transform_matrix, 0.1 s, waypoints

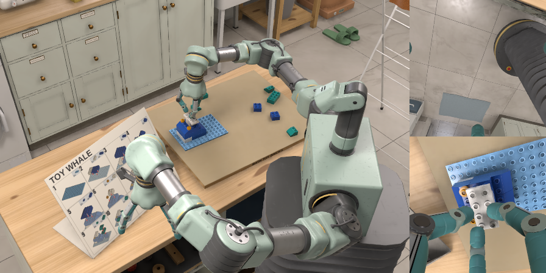R 491 -420 1026, 12 -2 -99, -98 13 -12, 21, tips 0 -14 146, 17 10 149, -19 10 149. L 507 220 1199, 0 0 -100, 0 -100 0, 142, tips 0 82 147, 71 -41 147, -71 -41 147. Base. Camera 300 1015 2253, 7 -73 -68, -99 -10 1
right matrix: -0.134 -0.983 0.122 0.491 -0.991 0.133 -0.017 -0.420 0.000 -0.123 -0.992 1.026; gripper: 0.021; thumb: 0.000 -0.014 0.146; index: 0.017 0.010 0.149; middle: -0.019 0.010 0.149
left matrix: 1.000 0.000 -0.001 0.507 0.000 -1.000 0.000 0.220 -0.001 0.000 -1.000 1.199; gripper: 0.142; thumb: 0.000 0.082 0.147; index: 0.071 -0.041 0.147; middle: -0.071 -0.041 0.147
base: 0.000 0.000 0.000

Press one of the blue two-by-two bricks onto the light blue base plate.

right matrix: -0.142 -0.983 0.118 0.492 -0.990 0.140 -0.018 -0.421 0.001 -0.119 -0.993 1.025; gripper: 0.012; thumb: 0.000 -0.014 0.147; index: 0.012 0.007 0.147; middle: -0.012 0.007 0.147
left matrix: 1.000 0.000 -0.001 0.508 0.000 -1.000 0.000 0.219 -0.001 0.000 -1.000 1.199
